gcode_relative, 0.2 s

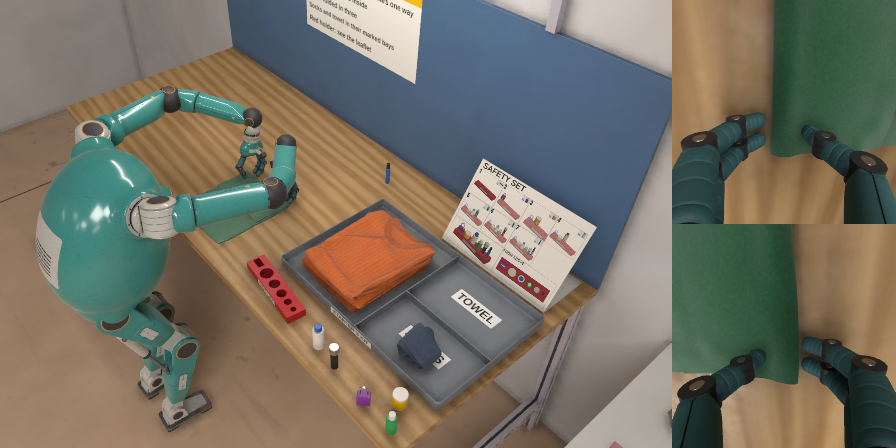R 553 -97 20, -14 2 -99, 99 -1 -14, 35, tips 0 -27 145, 12 25 146, -12 25 146. L 552 107 22, -14 1 -99, -99 -1 14, 35, tips 0 26 146, 12 -26 147, -12 -26 147. Base. Camera -358 -1567 1488, 45 58 -68, 78 -62 -1

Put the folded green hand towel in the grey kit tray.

T1 G91 G1 X0.1 Y0.3 Z-1.8 A0.0 B0.0 C0.0 S36.5
T1 M100 (middle) 0.0 1.5 0.5
T2 G91 G1 X-0.1 Y0.0 Z-3.2 A0.0 B0.0 C0.0 S35.3
